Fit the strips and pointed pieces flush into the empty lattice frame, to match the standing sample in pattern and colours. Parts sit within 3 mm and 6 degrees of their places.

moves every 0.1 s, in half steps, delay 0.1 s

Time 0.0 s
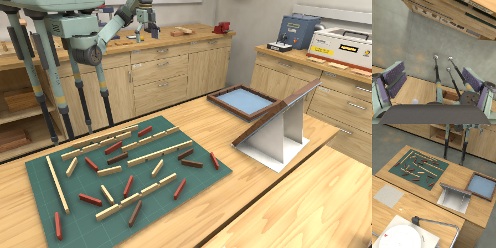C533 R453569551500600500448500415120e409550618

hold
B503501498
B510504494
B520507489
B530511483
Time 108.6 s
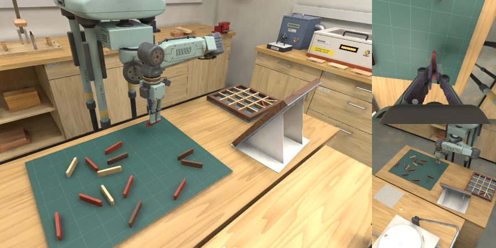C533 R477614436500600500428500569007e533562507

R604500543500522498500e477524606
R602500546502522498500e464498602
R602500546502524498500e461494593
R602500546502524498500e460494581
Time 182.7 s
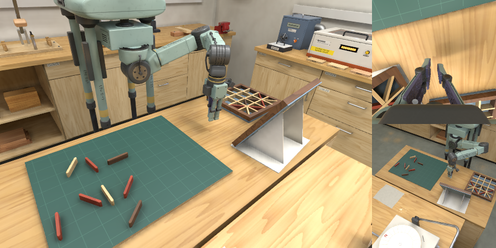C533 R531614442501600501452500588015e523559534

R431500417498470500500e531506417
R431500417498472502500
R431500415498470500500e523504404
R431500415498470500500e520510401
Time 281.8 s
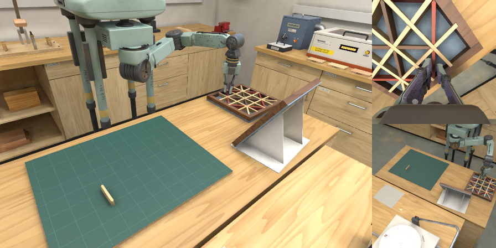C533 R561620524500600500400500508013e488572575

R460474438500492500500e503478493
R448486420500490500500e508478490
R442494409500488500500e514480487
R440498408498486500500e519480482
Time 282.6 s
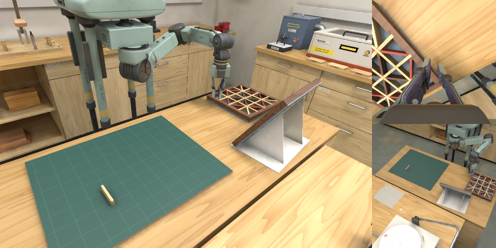C533 R542614493500600501400500494015e493562569

R440500410500488500500e542472455
R440500408498488502500e555490449
R439500406498486502500e566504441
R439500404498486500500e567502432
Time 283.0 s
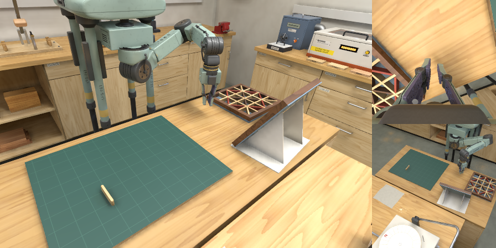C533 R529614473500600501401501485015e503557559

R439500406498488500500e569508422
R440500408498488500500e561498415
R439500406498488500500e561502405
R439500406498488500500e558504395
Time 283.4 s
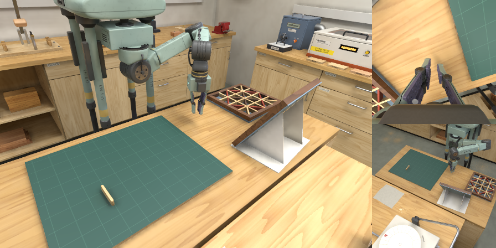C533 R516614453500600501403501476015e517557543

R441500405498486502500e549500391
R439500406498486502500e545510384
R437500406500488500500e534504380
R440500408500488500500e520492382
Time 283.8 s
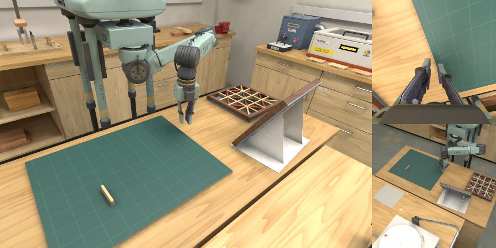C533 R504614433500600501406500466015e528557520

R440500408498488500500e516506379
R440500408498488500500e508510380
R440502408498488500500
R439500406498486498500
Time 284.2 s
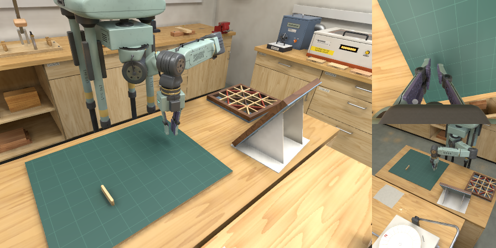C533 R491614413500600501409500458015e532558494

R439498406498488498500e482514383
R440500408498488500500e476522386
R439502406498488500500e465510393
R440500408498486500500e455496401
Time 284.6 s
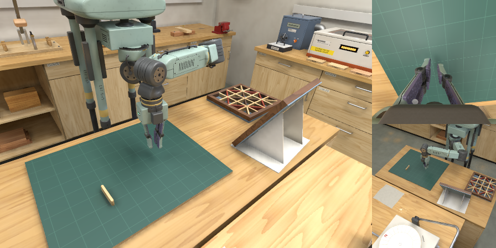C533 R478614394500600501413501450015e528559468

R439498406498488500500e447496404
R439500406498488500500e442498407
R439500406498488500500e437500412
R444500409498488500500e436502420
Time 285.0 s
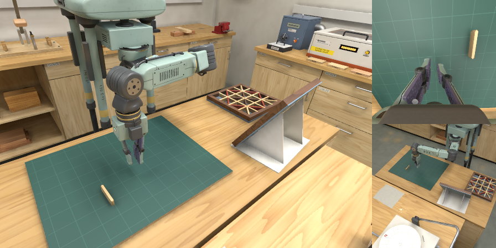C533 R465615374500600501418501442015e517559447

R445504413498488498500e433506425
R456510427498490498500e442510442
R470516449498494500500e460512463
R484514470496496501500
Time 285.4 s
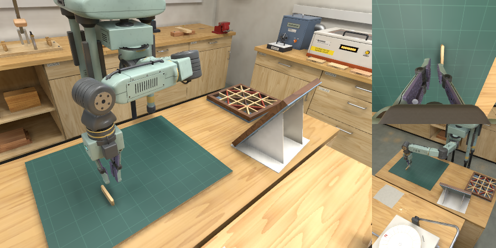C533 R454616356500600502424501436015e503560431

R496506489
hold
R502500500
R502500500500500500500
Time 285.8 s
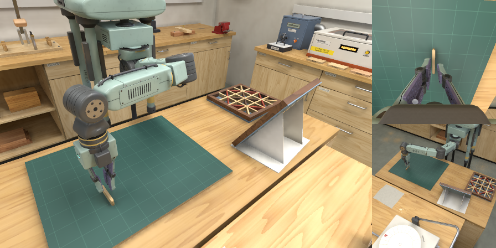C533 R452617352500600500425500434015e500561428

hold
R500500500
R500508500
R500522500
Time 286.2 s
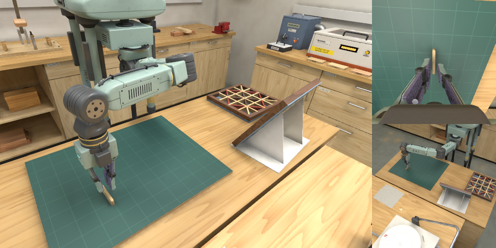C533 R452617352500600500425500434015e500561428

R500530500
R500528500
R500520502
R500512500
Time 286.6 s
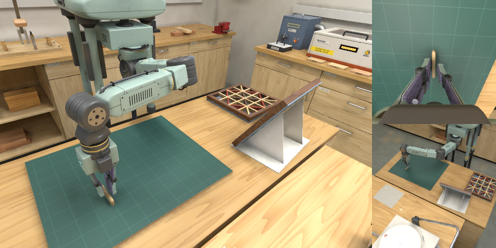C533 R452623352500600500425500434015e501564428

R500504500
hold
R500500500500500500485
hold
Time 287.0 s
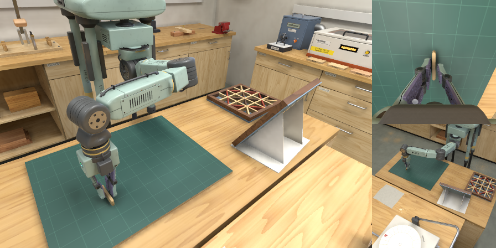C533 R452624352500600500425500434015e502565428

R500500500
hold
hold
hold
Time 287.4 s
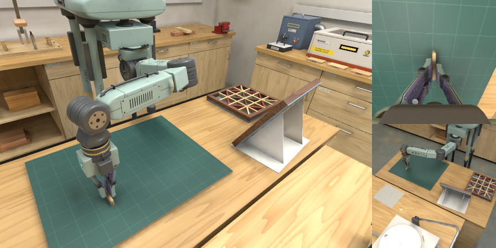C533 R452624352500600500425500434007e502565428

R500496500
R500480500
R503460506
R518452531500496500500e520468529
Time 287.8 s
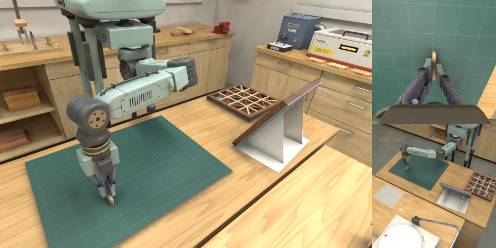C533 R452623352500600500425500434007e501564428

R538454560500492500500e545464553
R552470580500488500500e562474572
R558486591502488500500e567482583
R561498596502486502500e563486588
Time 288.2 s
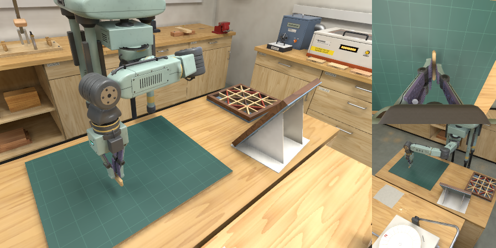C533 R458614363500600499428500430007e509558438

R561500598504486501500e566508589
R561502598502486502500e563526588
R559502597502488500500e556524593
R561502596502486500500e548512601
